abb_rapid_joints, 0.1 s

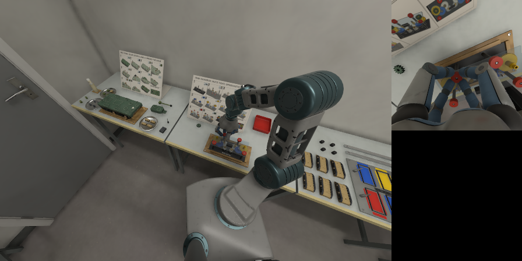R joints 57 -74 12 128 0 40 -157, 438 -49 95, 0 0 -100, -99 10 0, 20, tips 0 -20 156, 20 0 156, 0 19 156, -20 0 156. Torso joints 573. Base. Camera 12 158 755, 58 -4 -82, -7 -100 0
MoveAbsJ [56.7,-74.2,11.9,128.2,0.2,39.8,-156.9], vmax, fine, tool0;
g_MoveTo 20.4;
Set_thumb [0.0,-20.2,155.8];
Set_index [19.5,0.0,156.0];
Set_middle [0.0,19.2,156.1];
Set_ring [-19.7,0.0,155.9];
Set_torso [572.9];
Set_base [0.0,0.0,0.0];

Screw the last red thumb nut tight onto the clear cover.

MoveAbsJ [56.7,-74.1,11.7,128.2,0.2,40.0,-155.9], vmax, fine, tool0;
g_MoveTo 5.5;
Set_thumb [0.0,-16.2,153.9];
Set_index [10.6,0.0,152.1];
Set_middle [0.0,10.2,152.2];
Set_ring [-11.7,0.0,152.0];
Set_base [-0.2,0.0,0.0];
